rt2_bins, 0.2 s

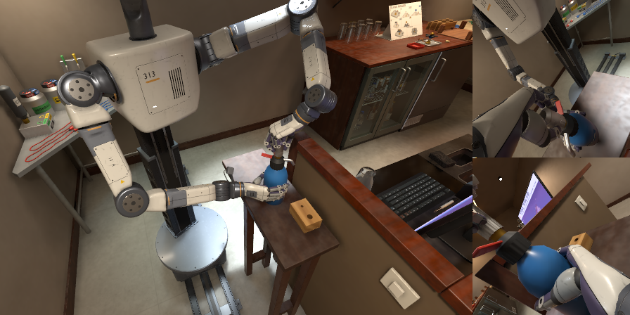R 420 231 109, 0 100 -8, 100 0 0, 89, tips 15 -3 125, 21 103 124, 4 99 126, -12 101 123, -28 105 101. L 422 228 276, 1 0 -100, 71 70 0, 25, tips 16 -25 124, 24 -66 125, 6 -66 125, -9 -41 58, -21 -41 52. Base. Camera 812 -323 820, -56 50 -66, 68 73 -3

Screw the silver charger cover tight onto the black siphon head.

0 128 128 128 128 128 128 58 128 128 128 128 128 128 128 128 128 128 128 128 128 128 128 129 128 128 127 127 99 190 128 140 130 129 122 130 128 122 130 128 128 128 128 128 129 128 128 128
